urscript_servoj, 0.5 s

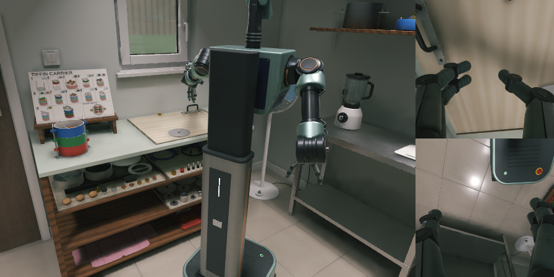R joints -50 17 139 11 -87 -77, 163 -267 794, 0 0 -100, 0 100 0, 126, tips 0 -75 146, 12 74 147, -12 74 147. L joints 48 45 44 29 -100 23, 522 643 954, 0 0 -100, -57 -82 0, 40, tips 0 29 145, 12 -28 147, -12 -28 147. Torso joints 742. Base. Camera -1078 -511 1465, 78 50 -38, 55 -84 3
servoj([-0.8789, 0.3042, 2.4222, 0.1936, -1.5213, -1.3434]) # right
rq_move(0) # right
set_thumb([0.000, -0.075, 0.146]) # right
set_index([0.012, 0.074, 0.147]) # right
set_middle([-0.012, 0.074, 0.147]) # right
servoj([0.8376, 0.7890, 0.7615, 0.5014, -1.7420, 0.4097]) # left
rq_move(174) # left
set_thumb([0.000, 0.029, 0.145]) # left
set_index([0.012, -0.028, 0.147]) # left
set_middle([-0.012, -0.028, 0.147]) # left
set_torso([0.742])
set_base([0.000, 0.000, 0.0000])

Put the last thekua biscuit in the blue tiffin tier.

servoj([-0.8856, 0.2991, 2.4262, 0.1876, -1.5182, -1.3463]) # right
servoj([0.8275, 0.7955, 0.7732, 0.5136, -1.7432, 0.4125]) # left
set_base([0.046, -0.018, -0.1444])
